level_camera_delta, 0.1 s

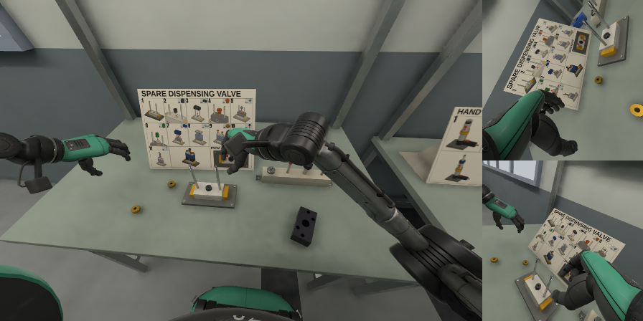R -39 306 284, -40 92 4, -40 -21 89, 17, tips 15 25 125, 15 69 126, 6 44 74, -10 40 66, -22 39 60. L -408 375 343, -15 94 29, -72 10 -69, 70, tips 15 -5 125, 21 -89 126, 4 -89 125, -12 -90 122, -28 -91 109. Base. Head 6 41. Camera 503, -1 72 69, 100 1 0

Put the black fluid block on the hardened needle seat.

R527506489512494486501t500500500i500500500m500500500r500501499l500499499 L500500500500500500501t500500500i500500500m500500500r500500500l500499500
